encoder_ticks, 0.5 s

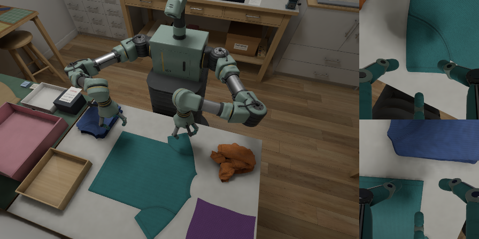R joints 85 41 -69 109 144 -137 -35, 468 -205 99, 0 0 -100, -90 44 0, 71, tips 0 -41 147, 39 22 147, -39 22 147. L joints 90 36 -78 120 -127 124 16, 411 138 85, 0 0 -100, 90 -43 0, 73, tips 0 43 147, 40 -23 147, -40 -23 147. Torso joints 261. Base. Camera 885 267 863, -56 -17 -81, -29 96 0
3018,2519,1258,3285,3688,486,1647,71,0,-41,147,39,22,147,-39,22,147,3072,2459,1156,3419,597,3461,2228,73,0,43,147,40,-23,147,-40,-23,147,261,0,0,2048

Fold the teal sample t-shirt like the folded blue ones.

2967,2481,1271,3287,3634,493,1509,53,0,-33,147,30,17,147,-30,17,147,3020,2454,1174,3434,547,3478,2383,55,0,34,147,31,-19,147,-31,-18,147,260,0,0,2048
